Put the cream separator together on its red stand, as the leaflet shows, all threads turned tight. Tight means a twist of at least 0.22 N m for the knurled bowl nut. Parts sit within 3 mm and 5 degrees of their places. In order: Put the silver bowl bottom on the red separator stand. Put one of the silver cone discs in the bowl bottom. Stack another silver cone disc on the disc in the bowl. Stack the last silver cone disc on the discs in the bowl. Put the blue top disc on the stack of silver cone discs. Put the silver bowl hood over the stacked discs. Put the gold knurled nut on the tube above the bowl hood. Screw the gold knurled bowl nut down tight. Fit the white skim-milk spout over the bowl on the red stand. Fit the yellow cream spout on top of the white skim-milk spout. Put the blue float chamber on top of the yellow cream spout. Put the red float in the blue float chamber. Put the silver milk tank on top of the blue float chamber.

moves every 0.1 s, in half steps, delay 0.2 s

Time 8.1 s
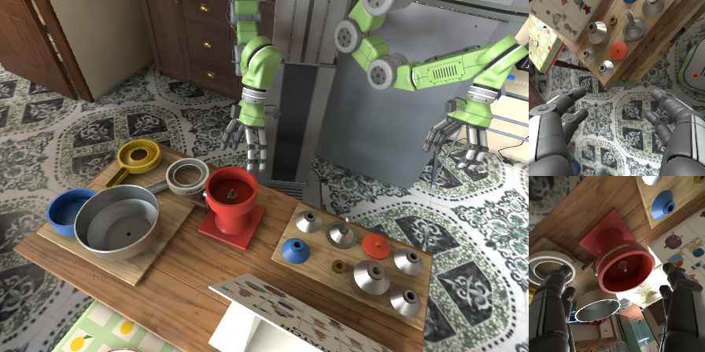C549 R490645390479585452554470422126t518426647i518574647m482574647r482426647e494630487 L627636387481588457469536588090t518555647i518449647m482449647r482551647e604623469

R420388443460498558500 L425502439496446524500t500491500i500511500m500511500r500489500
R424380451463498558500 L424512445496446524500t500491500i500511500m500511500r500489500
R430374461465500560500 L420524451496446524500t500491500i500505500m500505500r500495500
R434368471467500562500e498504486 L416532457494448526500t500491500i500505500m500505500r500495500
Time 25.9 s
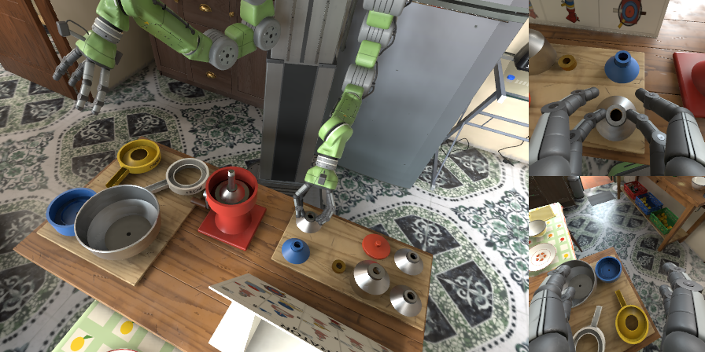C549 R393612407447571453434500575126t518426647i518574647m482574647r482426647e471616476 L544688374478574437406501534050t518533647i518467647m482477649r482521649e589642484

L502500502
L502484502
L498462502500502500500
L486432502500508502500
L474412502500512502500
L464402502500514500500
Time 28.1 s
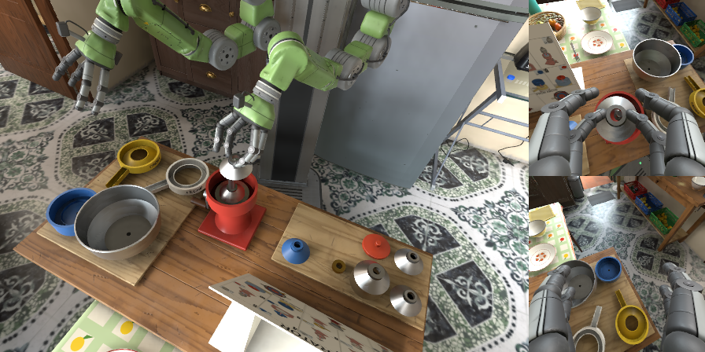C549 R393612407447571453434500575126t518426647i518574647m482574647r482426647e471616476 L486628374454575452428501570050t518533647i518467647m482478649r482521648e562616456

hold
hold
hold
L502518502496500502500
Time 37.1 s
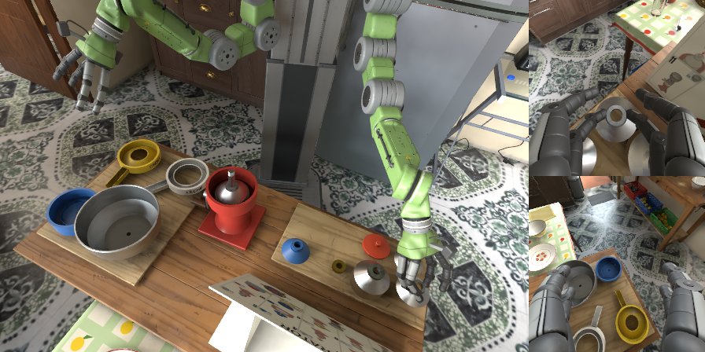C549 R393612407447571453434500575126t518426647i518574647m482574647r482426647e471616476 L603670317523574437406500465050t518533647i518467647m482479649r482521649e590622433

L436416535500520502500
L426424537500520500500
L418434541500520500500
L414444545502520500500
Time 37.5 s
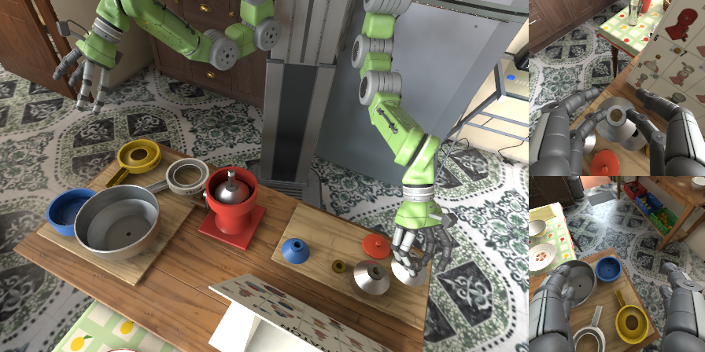C549 R393612407447571453434500575126t518426647i518574647m482574647r482426647e471616476 L592650322514574434402500479050t518533647i518467647m482479649r482521649e588619439

L410454547502520500500
L406458547500518500500
L404466549500518502500
L404470549502520502500
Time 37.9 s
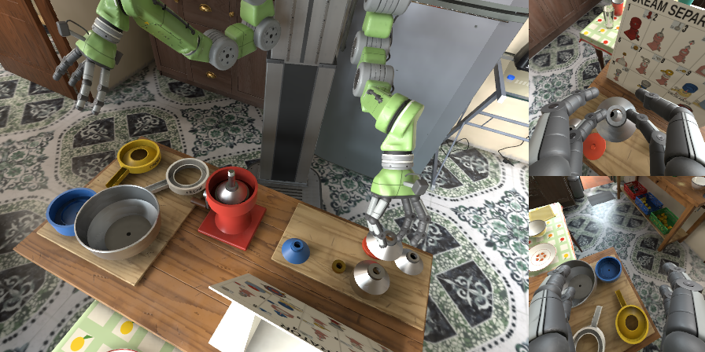C549 R393612407447571453434500575126t518426647i518574647m482574647r482426647e471616476 L574638331505574433400501493050t518533647i518467647m482479649r482521649e583617445

L404476549502520500500
L402478549500520500500
L402482551500520502500
L402484551502520502500
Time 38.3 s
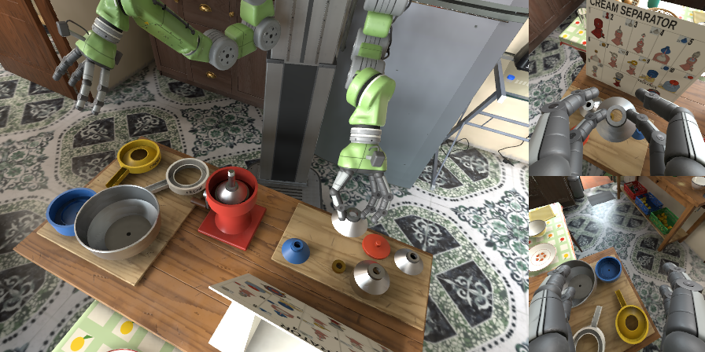C549 R393612407447571453434500575126t518426647i518574647m482574647r482426647e471616476 L556632340497574433400500505050t518533647i518467647m482479649r482521649e578616450

L402486551500520500500
L402488551500520500500
L404490551500518502500
L404492549502518502500
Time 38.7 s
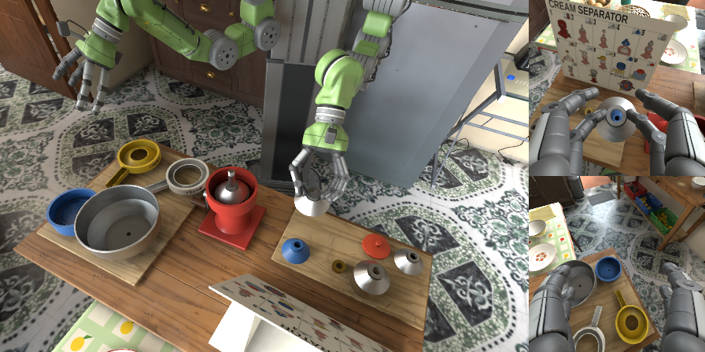C549 R393612407447571453434500575126t518426647i518574647m482574647r482426647e471616476 L531628351486574434402501521050t518533647i518467647m482479649r482521649e573615454

L404494549502520500500
L404494551500520500500
L404496551500520502500
L406496549500520502500
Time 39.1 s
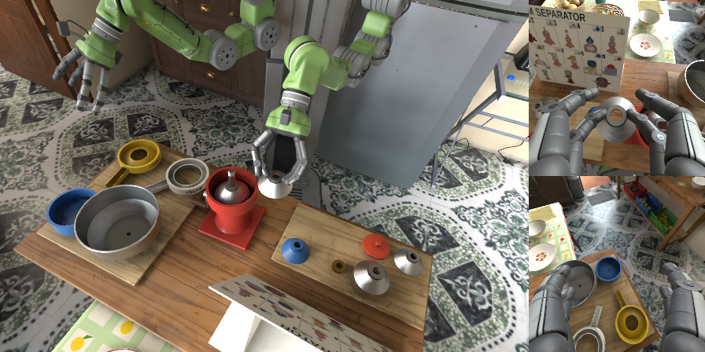C549 R393612407447571453434500575126t518426647i518574647m482574647r482426647e471616476 L510627362478575437406501534050t518533647i518467647m482479649r482521649e567613456

L420498543500518502500
L438498535500514500500
L466498520
L492498508500502502500
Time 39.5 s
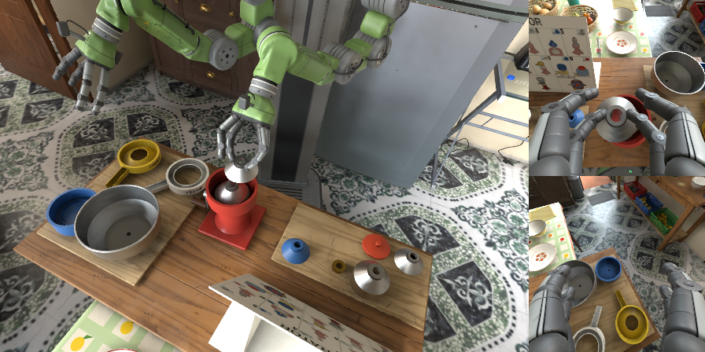C549 R393612407447571453434500575126t518426647i518574647m482574647r482426647e471616476 L490627372469574441412500547050t518533647i518467647m482479649r482521649e560612458

hold
hold
hold
hold
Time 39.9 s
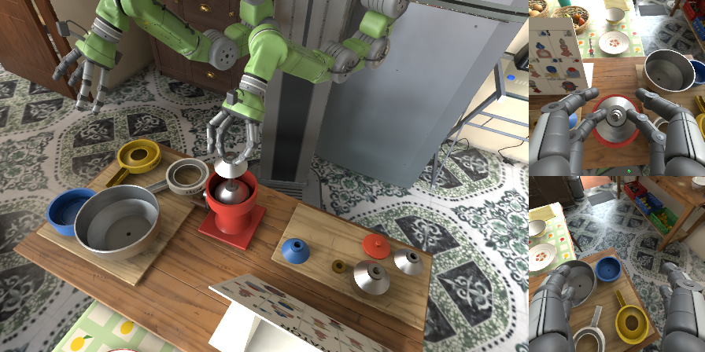C549 R393612407447571453434500575126t518426647i518574647m482574647r482426647e471616476 L485627374467574442413500550050t518533647i518467647m482479649r482521649e558611458

hold
hold
L504498502
hold
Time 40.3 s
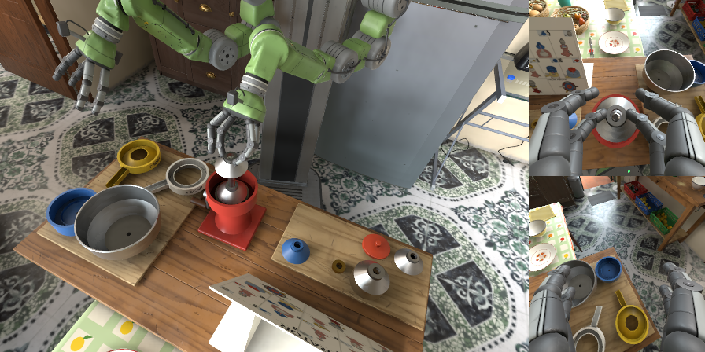C549 R393612407447571453434500575126t518426647i518574647m482574647r482426647e471616476 L485627374467574442413500550050t518533647i518467647m482479649r482521649e559611458

hold
hold
L502516502498500500500
L502536502496500502500
L502548504494500502500
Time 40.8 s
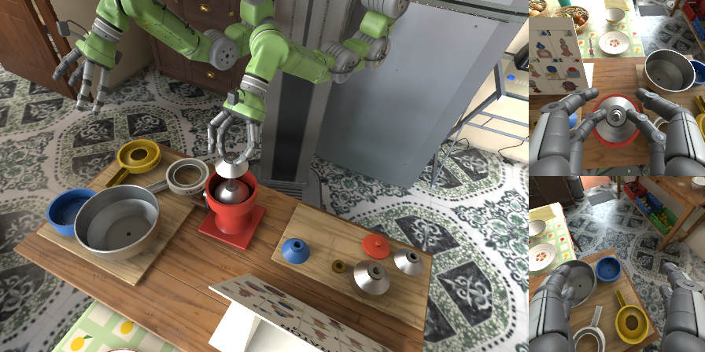C549 R393612407447571453434500575126t518426647i518574647m482574647r482426647e471616476 L486626374467574442413500550050t518533647i518467647m482479649r482521649e559611458

L502548504494500502500
L502552504
L502552502
L502554502
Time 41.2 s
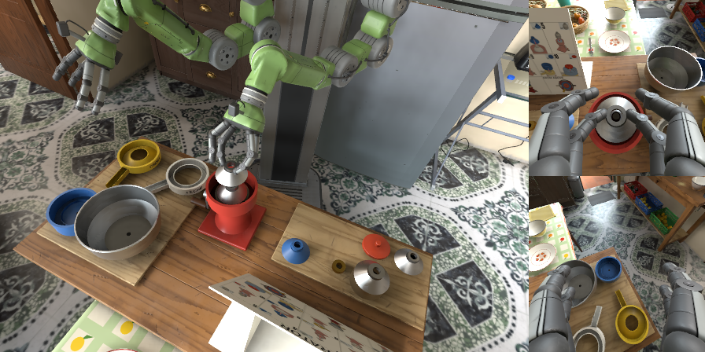C549 R393612407447571453434500575126t518426647i518574647m482574647r482426647e471616476 L486636374466572440413501550050t518533647i518467647m482479649r482521649e561617461

L502548502
L504538502
L504526502
L502512502
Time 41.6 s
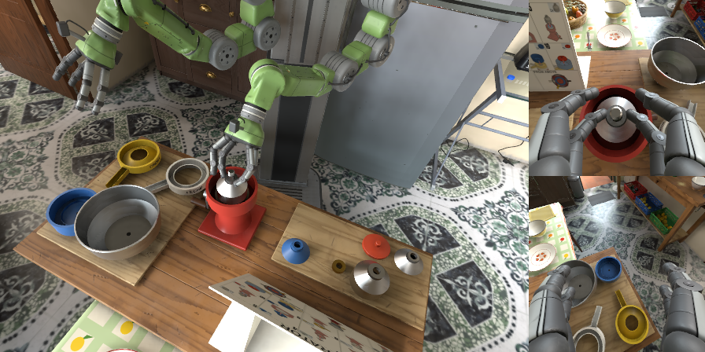C549 R393612407447571453434500575126t518426647i518574647m482574647r482426647e471616476 L485647374466572439413501549050t518533647i518467647m482479649r482521649e563622462

hold
hold
Lm500506499r500494499
Lm500501500r500499500
Lt500501500i500499500m500499500r500501500
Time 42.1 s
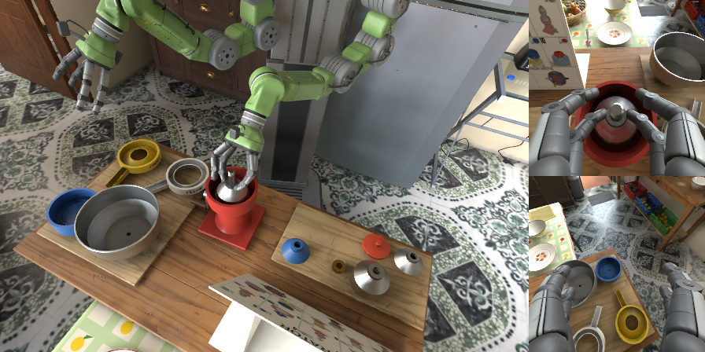C549 R393612407447571453434500575126t518426647i518574647m482574647r482426647e471616476 L486651374466572439413501550050t518533647i518467647m482478649r482521649e563623463

L502494502t500502500i500498500m500498500r500502500
L502474502t500503500i500497500m500498499r500502499
L502450502t500504500i500496500m500497499r500503499
L506426502500494502500m500494499r500506499
L514412500500488502500t500501500i500499500m500491499r500509499
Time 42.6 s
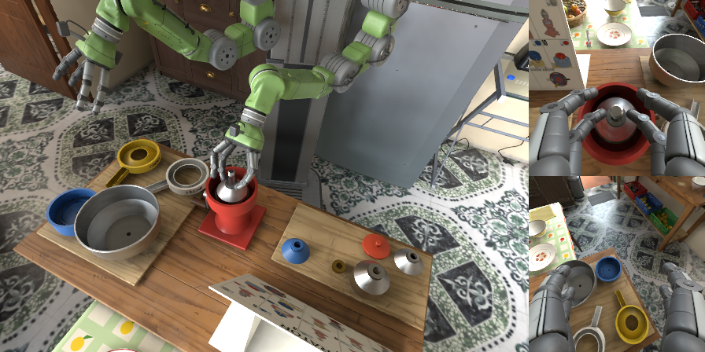C549 R393612407447571453434500575126t518426647i518574647m482574647r482426647e471616476 L485647374466572439413501550055t518536647i518465647m482476649r482523649e563622462

L530412496500484500500t500498500i500502500m500492499r500509499
L548426492500482500500t500496500i500503500m500495499r500505499
L572454487500482500500t500496500i500504500
L590482483498482500500
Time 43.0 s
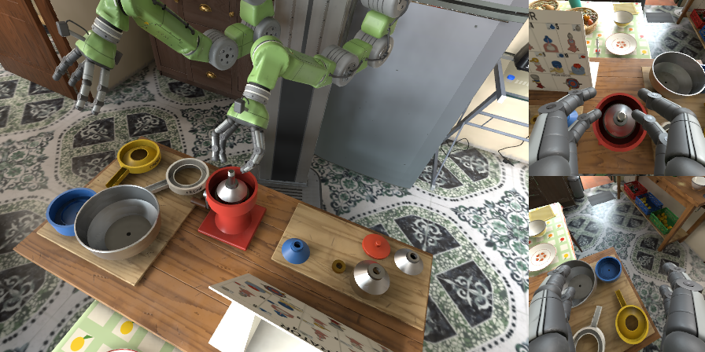C549 R393612407447571453434500575126t518426647i518574647m482574647r482426647e471616476 L490630373471571436409500542057t518536647i518464647m482468647r482532647e561616461

L600510481498482500500
L604528481500482500500
L602538481500480500500
L598542481498480500500
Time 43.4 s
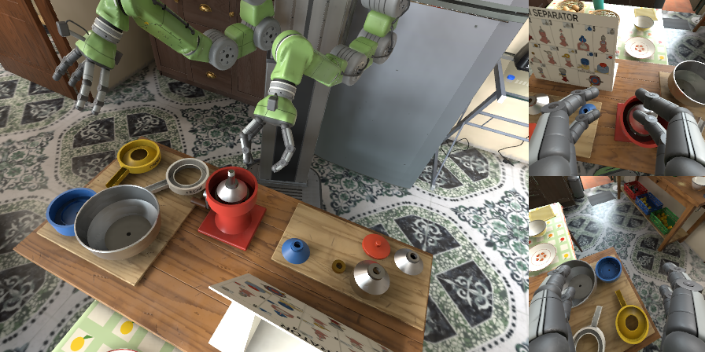C549 R393612407447571453434500575126t518426647i518574647m482574647r482426647e471616476 L509628369479571433405500530050t518533647i518467647m482467647r482533647e568616463

L596548481498480498500
L596550481500480498500
L598550481500480500500
L596550483498480500500
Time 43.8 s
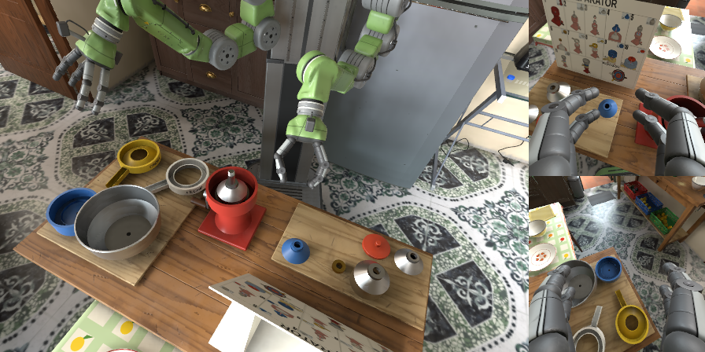C549 R393612407447571453434500575126t518426647i518574647m482574647r482426647e471616476 L530638365489571430401500516050t518533647i518467647m482467647r482533647e576622467

L596552483498480500500
L596550481498482500500
L596550481498482500500
L598550481498480500500
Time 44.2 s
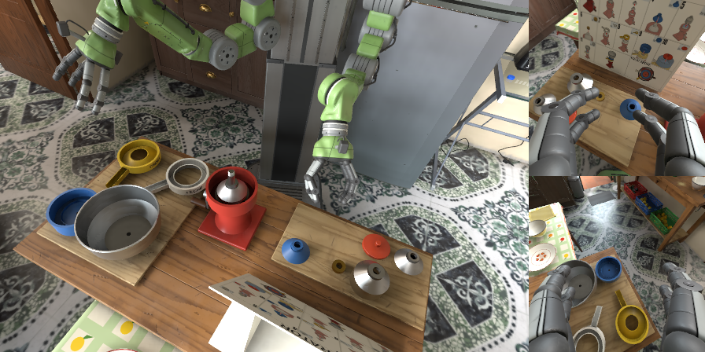C549 R393612407447571453434500575126t518426647i518574647m482574647r482426647e471616476 L550649360498570429400499502050t518533647i518467647m482467647r482533647e583626471

L598548481498480498500
L596548481498482498500
L598546481500486500500
L600544481500490500500
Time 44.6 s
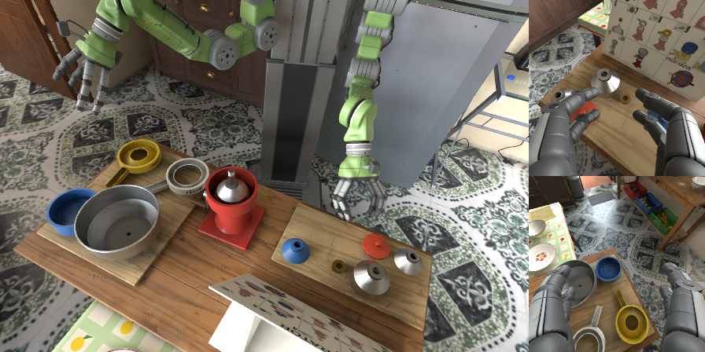C549 R393612407447571453434500575126t518426647i518574647m482574647r482426647e471616476 L571659356508570429401500488050t518533647i518467647m482467647r482533647e587630473

L600540481
L602540483
L602536481
L600534481
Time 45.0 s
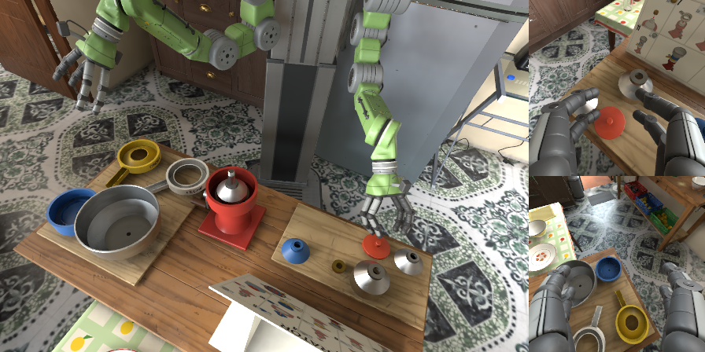C549 R393612407447571453434500575126t518426647i518574647m482574647r482426647e471616476 L592669351512570429402499482050t518533647i518467647m482467647r482533647e589633472

L586526483
L568520489
L538508496
L512502500
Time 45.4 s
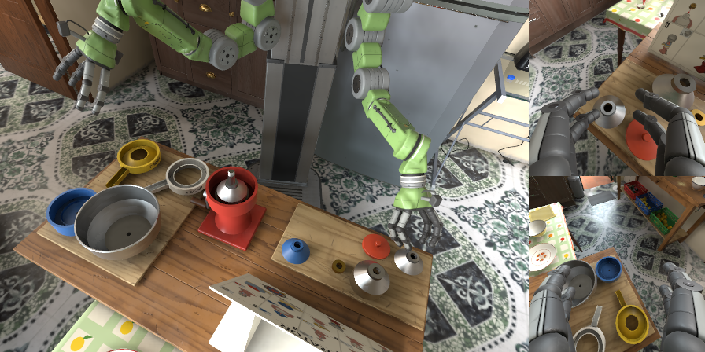C549 R393612407447571453434500575126t518426647i518574647m482574647r482426647e471616476 L611676347512570429402499483050t518533647i518467647m482466647r482533647e593634469

hold
hold
hold
hold
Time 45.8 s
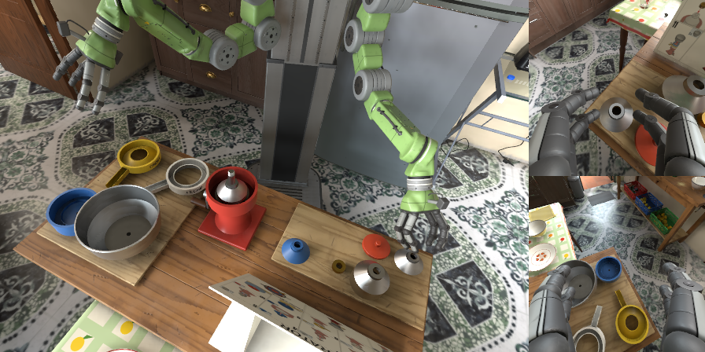C549 R393612407447571453434500575126t518426647i518574647m482574647r482426647e471616476 L614677347512570429402500482050t518533647i518467647m482466647r482533647e594634467

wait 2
L500514498
L502530492
L502538488
L504536488
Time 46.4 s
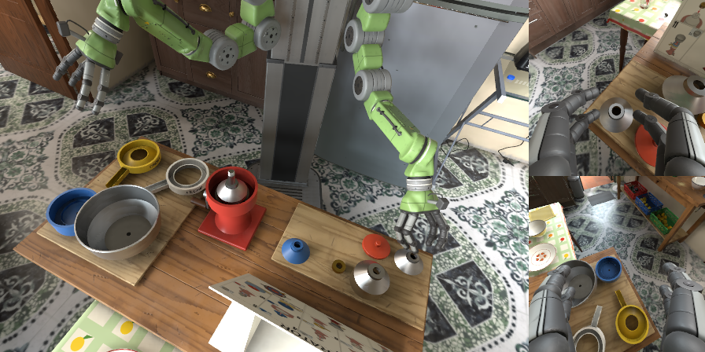C549 R393612407447571453434500575126t518426647i518574647m482574647r482426647e471616476 L614678346513569429402500482050t518533647i518467647m482466647r482533647e594635467

L502534490
L502528492
L502516496
hold
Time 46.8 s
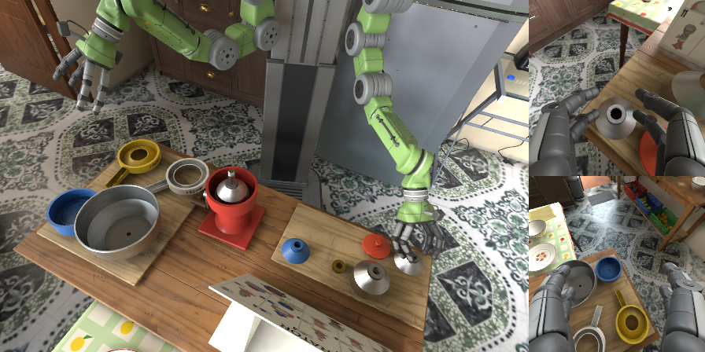C549 R393612407447571453434500575126t518426647i518574647m482574647r482426647e471616476 L615686343512570429402500482050t518533647i518467647m482466647r482533647e595636464

hold
hold
Lm500508501r500492501
Lm500507501r500493501
Lm500507501r500493501
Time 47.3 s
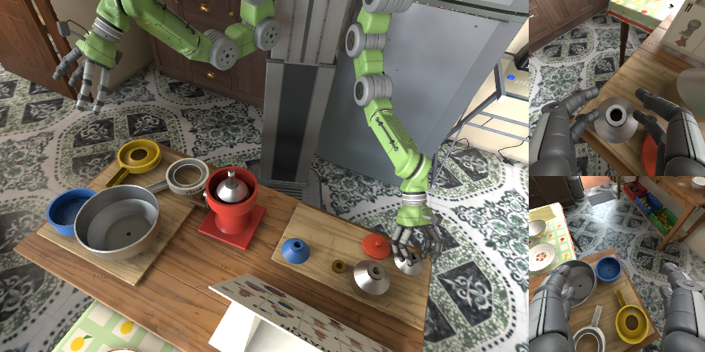C549 R393612407447571453434500575126t518426647i518574647m482574647r482426647e471616476 L615688343513570429402500482050t518533647i518467647m482466647r482533647e595637463

Lm500508500r500491500
Lm500509500r500491500
Lm500509499r500491499
Lm500510499r500490499
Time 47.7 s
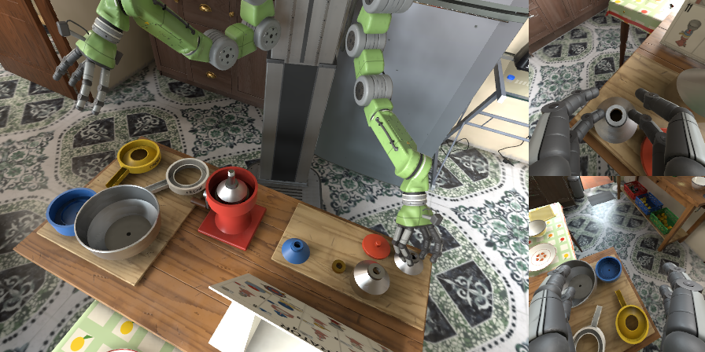C549 R393612407447571453434500575126t518426647i518574647m482574647r482426647e471616476 L615688343513570429402500482050t518533647i518467647m482475648r482524648e595637463

Lm500510498r500490498
hold
hold
L500484502
L492464504500502500500
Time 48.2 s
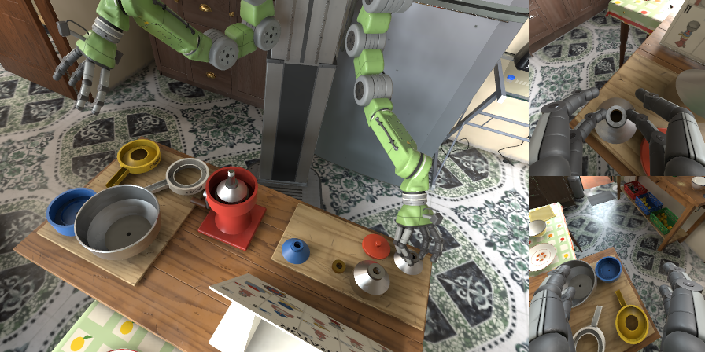C549 R393612407447571453434500575126t518426647i518574647m482574647r482426647e471616476 L615687343513569429402500482050t518533647i518467647m482478649r482521649e595636463

L468446510500510500500
L442440518500516500500
L422434521500518500500
L414436523500520500500
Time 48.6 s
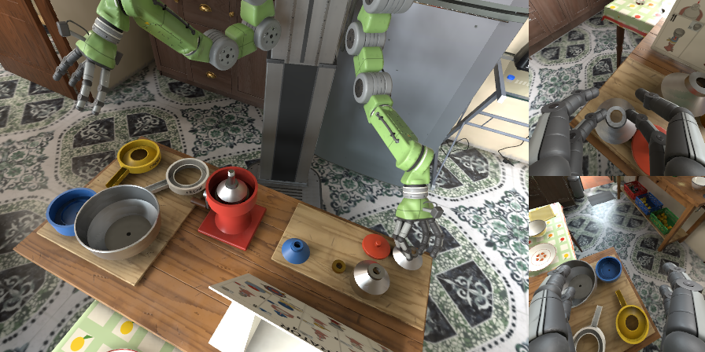C549 R393612407447571453434500575126t518426647i518574647m482574647r482426647e471616476 L610680344509570429401500487050t518533647i518467647m482479649r482520649e594635465

L412438523500522500500
L410440523500522500500
L410442523500522500500
L408444525500522502500
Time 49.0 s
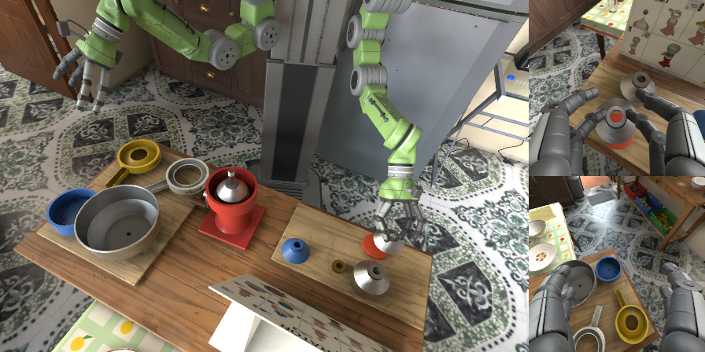C549 R393612407447571453434500575126t518426647i518574647m482574647r482426647e471616476 L592666349499569428400500501050t518533647i518467647m482479649r482520649e592632470

L408444525500520502500
L406444525500520502500
L406446525500522500500
L406448525500522500500
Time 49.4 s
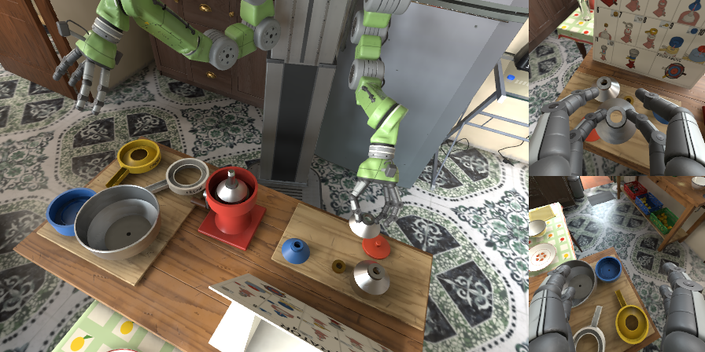C549 R393612407447571453434500575126t518426647i518574647m482574647r482426647e471616476 L572655353489569429401500516050t518533647i518467647m482479649r482520649e589629473

L406450523500522502500
L404450523500522502500
L404452525500522500500
L404454527502522500500
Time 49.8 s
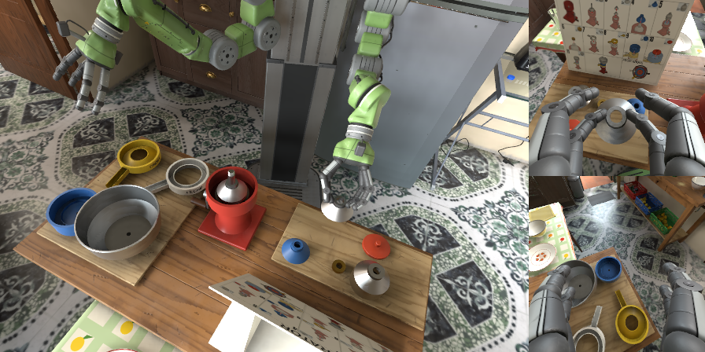C549 R393612407447571453434500575126t518426647i518574647m482574647r482426647e471616476 L551644358478569431405500531050t518533647i518467647m482479649r482520649e587626472

L404456527502522502500
L404458525500522502500
L404462525500520502500
L402464527500520502500
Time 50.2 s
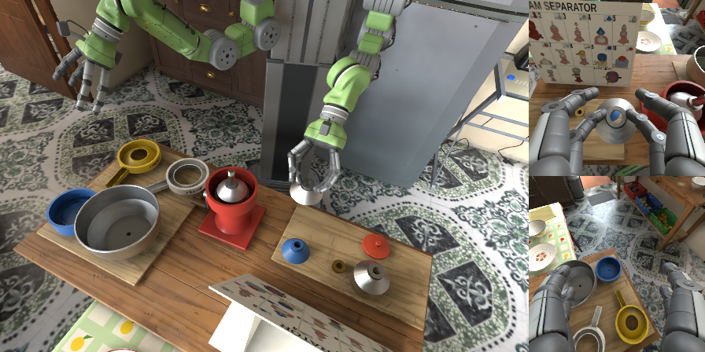C549 R393612407447571453434500575126t518426647i518574647m482574647r482426647e471616476 L530635364468570436411500545050t518533647i518467647m482479649r482520649e582622468

L400466527500522500500
L400468527500522500500
L400474527500522502500
L402480527500520502500
